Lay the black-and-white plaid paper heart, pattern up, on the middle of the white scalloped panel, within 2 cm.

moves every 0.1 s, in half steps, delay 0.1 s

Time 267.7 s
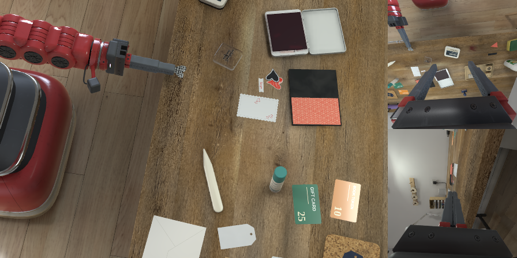C566 R494812427597518486482598502000e376795445 L510751491500600500516500599080e463688506

R583478460509502549500e628456460
R591486458508502547500e646448455
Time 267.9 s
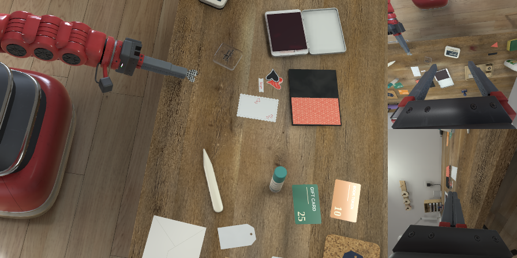C566 R500810423594530485470595504000e384793441 L510751490500600500516500599080e463688506

R599492452507500544500e654442449
R604500449504500534500e650444442
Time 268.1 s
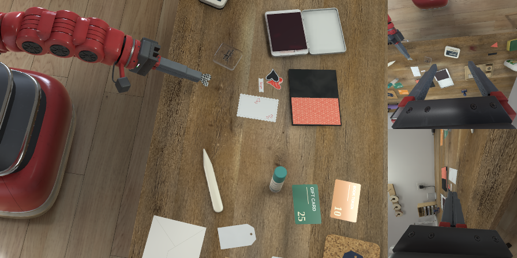C566 R508809420590542486459591507000e395790437 L510751491500600500516500599080e463688506

R609508449503500523500
R600512454
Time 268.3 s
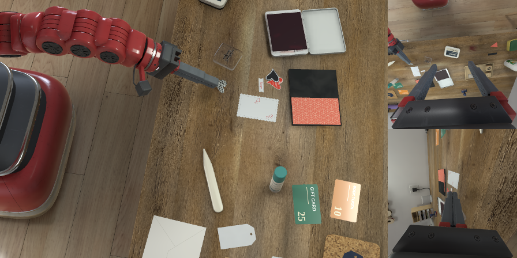C566 R517809416586550486451587508000e407785433 L510751491500600500515500599080e463688506

R587518463
R559520475
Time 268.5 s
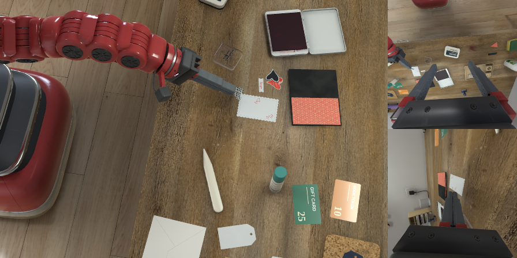C566 R526811413584553486448585508000e417782428 L510751491500600500515500599080e463688506

R530516485
hold
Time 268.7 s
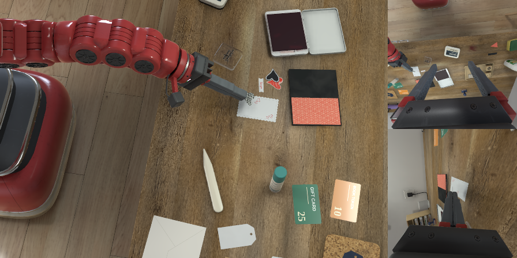C566 R531812411583553486447585508000e423780424 L510751491500600500515500599080e463688506

hold
hold
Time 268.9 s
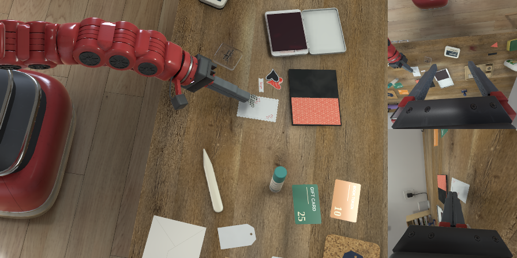C566 R532813410583553486447585508000e424779423 L510751491500600500516500599080e463688506

hold
R508504498
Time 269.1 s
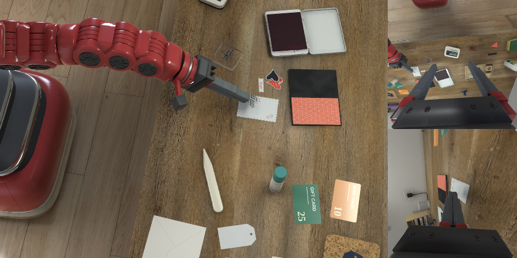C566 R532813410584553486447585508000e424779423 L510751491500600500516500599080e463688506

R517508498
R525514496
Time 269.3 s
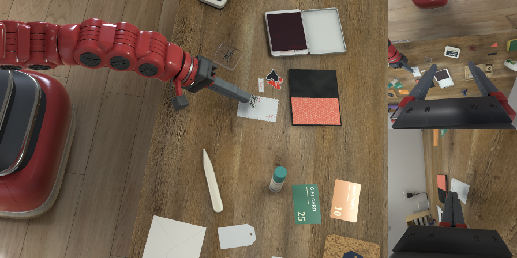C566 R532813410584553486447585508000e425779423 L510751491500600500516500599080e463688506

R525518496
R521516496
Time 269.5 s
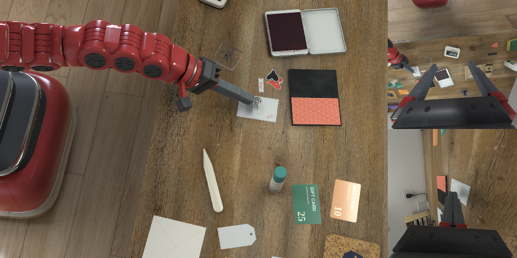C566 R535815410583554486447584508000e427779422 L510751491500600500516500599080e463688506

R517514498
R508516498
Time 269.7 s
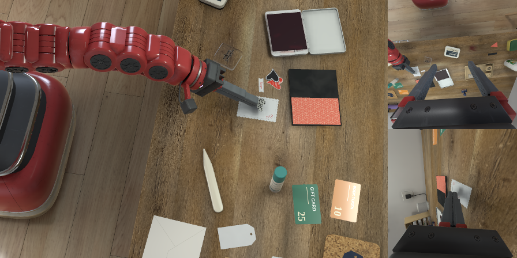C566 R537816409584553486448585508000e429778420 L510751491500600500516500599080e463688506

R504512498
hold
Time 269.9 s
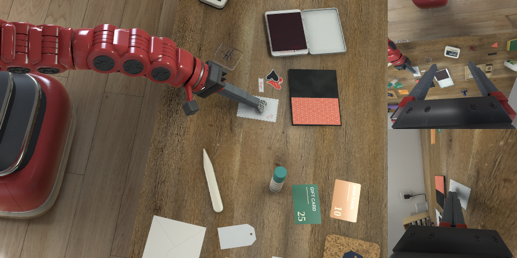C566 R537818409583553486447585508000e430778420 L510751491500600500516500599080e463688506

R500502500
hold
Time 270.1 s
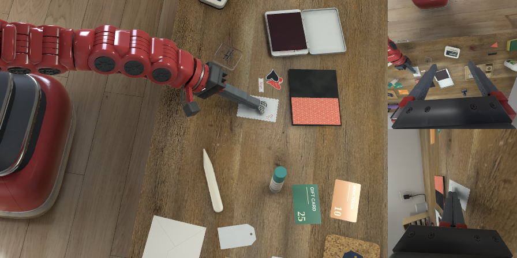C566 R538819409583553486447585508000e430778419 L510751491500600500516500599080e463688506

hold
hold
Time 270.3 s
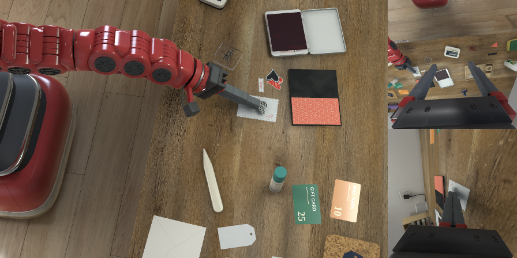C566 R538819409583553486447585508000e430778419 L510751491500600500516500599080e463688506

R497496499502500499510
R497496499502500499509
hold
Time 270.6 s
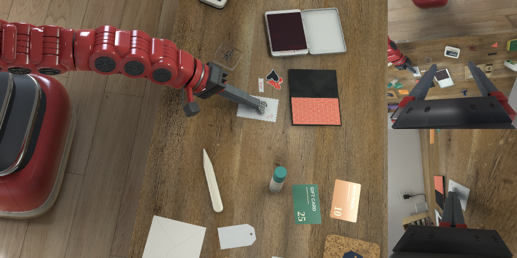C566 R538819409584553486447585508005e430778419 L510751491500600500516500599080e463688506

hold
hold
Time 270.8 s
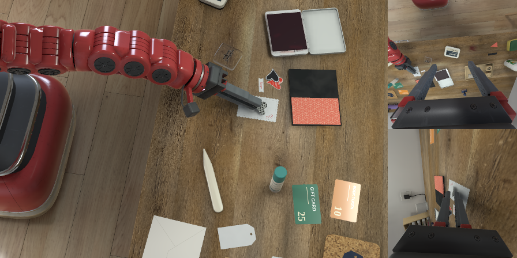C566 R538819409584553487448585509010e430778419 L510751491500600500516500599080e463688506

R494496501
R489496501
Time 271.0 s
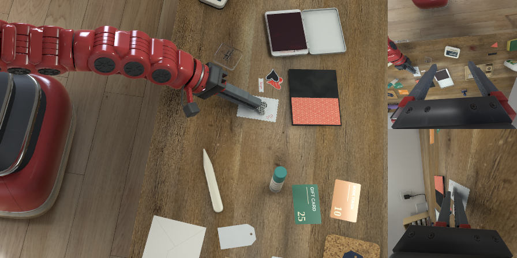C566 R538819409584553487448585509008e430778419 L510751491500600500516500599080e463688506

R483496502
R479498502
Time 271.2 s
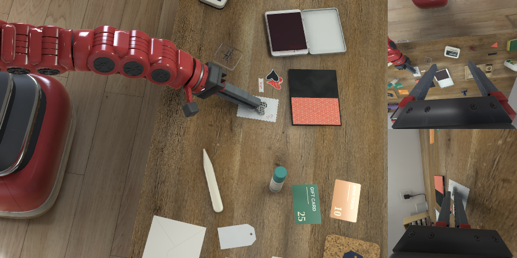C566 R537819409584553487448585509008e430778419 L510751491500600500516500599080e463688506

R474498502
R472498503
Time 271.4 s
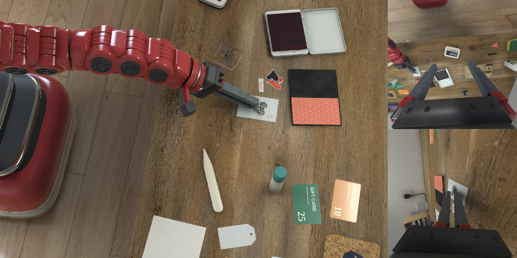C566 R536819410584553487448585509008e428779420 L510751491500600500516500599080e463688506

R464490505
R454476507497500499500
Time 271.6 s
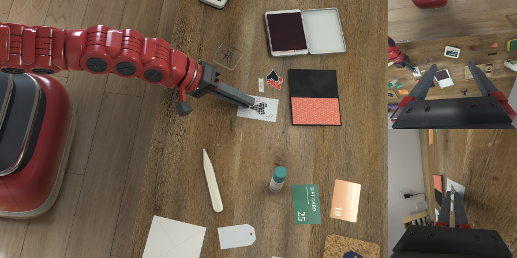C566 R533819410584553487448585509008e426780421 L510751491500600500516500599080e463688506

R442458509
R431444510499500498540
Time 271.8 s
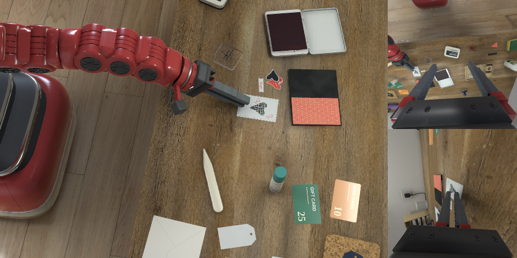C566 R530817410584553487448585509008e423781423 L510751491500600500516500599080e463688506

R424426509500500500540
R424416509500500500540
